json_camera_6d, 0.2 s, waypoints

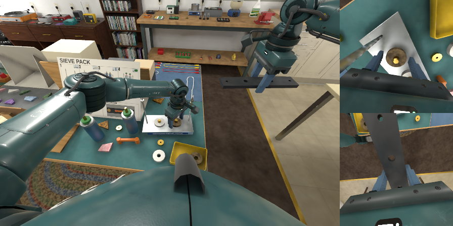R 293 -99 452, 1 66 75, -1 -75 66, 47. L 32 42 671, 0 65 76, -69 55 -47, 69. Base. Head 6 49. Camera 1379, 0 -66 -75
{"right": {"position": [0.293, -0.099, 0.452], "rotation": [-1.000, 0.013, -0.002, -0.011, -0.754, 0.657], "gripper": 0.047}, "left": {"position": [0.032, 0.042, 0.671], "rotation": [0.723, 0.528, -0.446, -0.691, 0.549, -0.471], "gripper": 0.069}, "base": [0.000, 0.000, 0.000], "head": [0.101, 0.852]}

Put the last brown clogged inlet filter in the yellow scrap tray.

{"right": {"position": [0.293, -0.099, 0.452], "rotation": [-1.000, 0.013, -0.002, -0.011, -0.754, 0.657], "gripper": 0.036}, "left": {"position": [0.031, 0.042, 0.671], "rotation": [0.723, 0.531, -0.442, -0.691, 0.552, -0.466], "gripper": 0.042}, "base": [0.000, 0.000, 0.000], "head": [0.101, 0.851]}
